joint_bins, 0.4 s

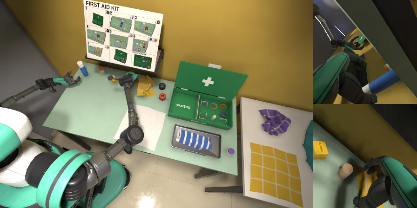R joints 67 25 -59 68 41 -56 27, 691 -115 106, 10 3 -99, 97 20 10, 66, tips 15 6 124, 24 88 125, 6 88 125, -10 40 66, -22 39 59. L joints 38 50 -49 57 -7 57 -30, 618 309 73, 96 -27 1, 27 96 0, 73, tips 15 -3 124, 24 -90 125, 6 -91 125, -10 -40 66, -22 -39 59. Torso joints 273. Base. Camera 98 -474 1019, 47 12 -87, 33 -94 5

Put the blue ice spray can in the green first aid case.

139 93 126 73 137 151 97 176 128 128 128 128 128 128 128 128 128 128 128 128 128 128 128 141 114 124 106 121 134 131 194 128 128 128 128 128 128 128 128 128 128 128 128 128 128 128 128 128 128 128
